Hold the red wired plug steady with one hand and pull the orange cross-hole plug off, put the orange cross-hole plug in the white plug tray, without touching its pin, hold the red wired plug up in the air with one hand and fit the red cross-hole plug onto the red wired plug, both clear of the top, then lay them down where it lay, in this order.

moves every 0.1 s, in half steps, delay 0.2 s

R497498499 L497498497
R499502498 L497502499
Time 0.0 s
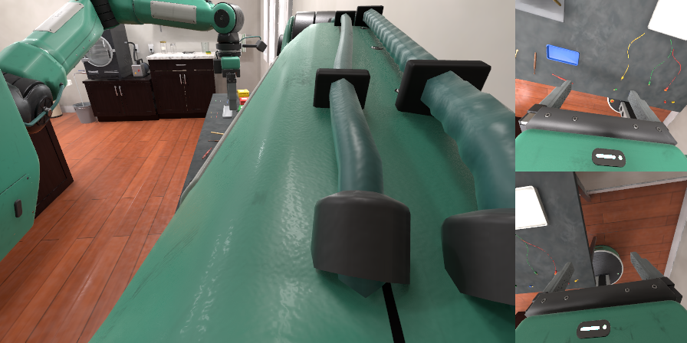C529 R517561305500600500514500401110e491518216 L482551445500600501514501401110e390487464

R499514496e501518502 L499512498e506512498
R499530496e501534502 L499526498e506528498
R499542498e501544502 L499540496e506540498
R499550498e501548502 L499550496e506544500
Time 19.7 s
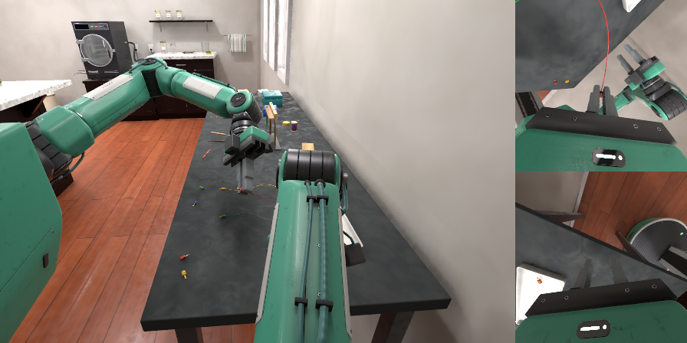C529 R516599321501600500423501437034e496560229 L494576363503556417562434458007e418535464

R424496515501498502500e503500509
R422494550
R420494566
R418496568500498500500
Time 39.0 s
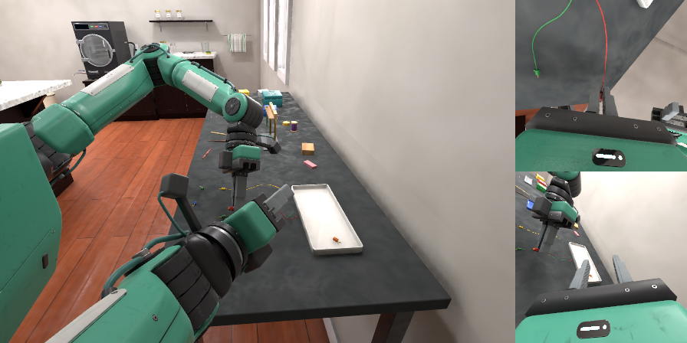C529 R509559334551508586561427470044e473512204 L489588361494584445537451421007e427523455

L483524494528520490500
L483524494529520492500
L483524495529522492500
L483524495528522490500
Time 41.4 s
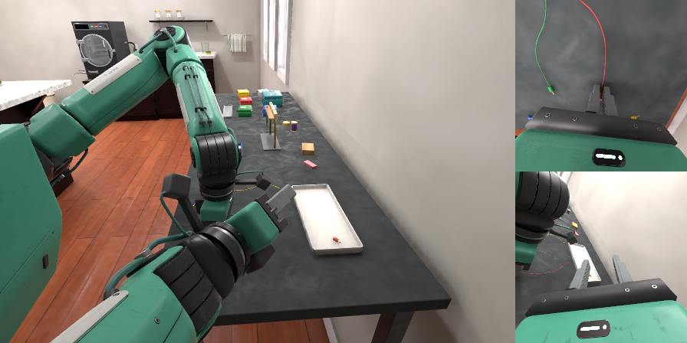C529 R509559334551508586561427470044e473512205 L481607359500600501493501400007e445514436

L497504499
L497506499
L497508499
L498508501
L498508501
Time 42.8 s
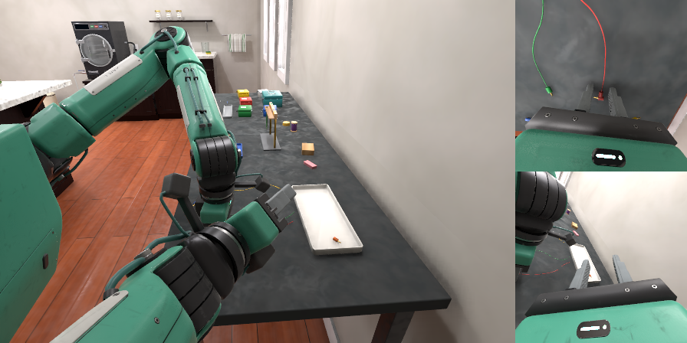C529 R509559334551508586561427470044e473512205 L481608359500600500493500400030e445514436

L498432501500500500524
L500424500e477478506
L500424500e479482506
L498436501e482482502
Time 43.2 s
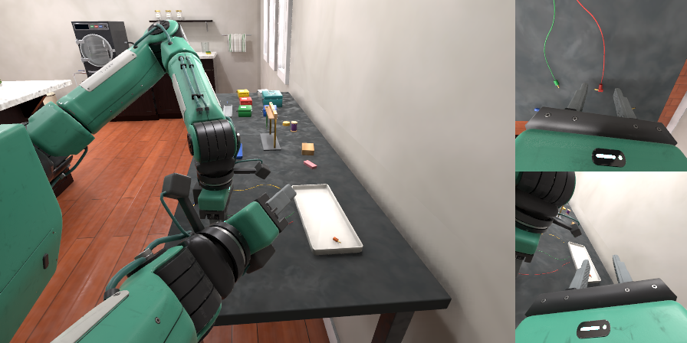C529 R509559334551508586561427470044e473512205 L481596359500600500493500400060e440509437

L497450499e487486498
L497472499
hold
hold
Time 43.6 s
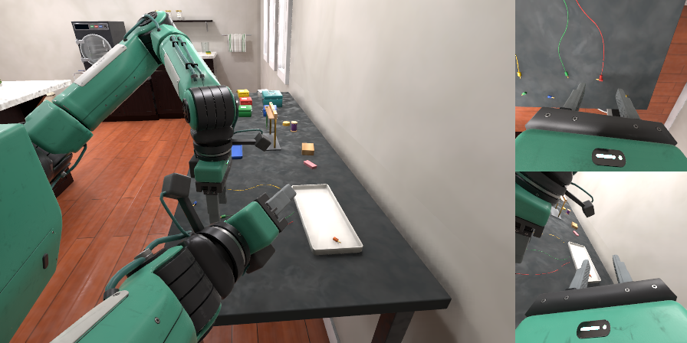C529 R509559334551508586561427470044e473512205 L481583359500600500493500400060e436506438

hold
hold
hold
hold
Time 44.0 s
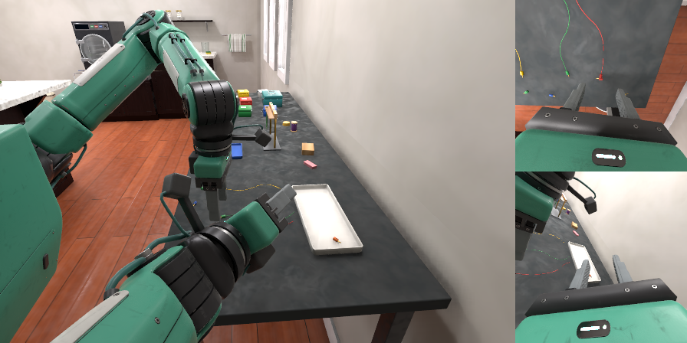C529 R509559334551508586561427470044e473512205 L481583359500600500493500400060e436506438

hold
hold
hold
hold
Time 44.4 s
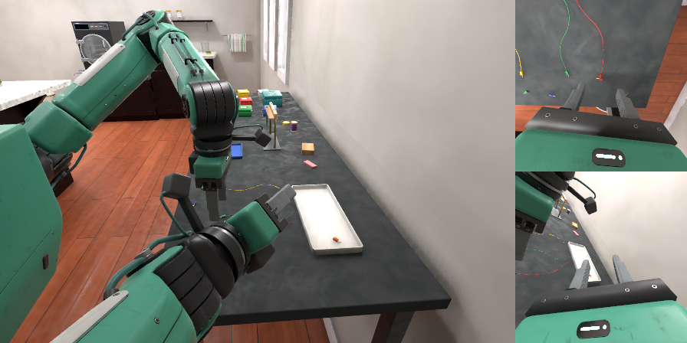C529 R509559334551508586561427470044e473512205 L481583359500600500493500400060e436506438

done
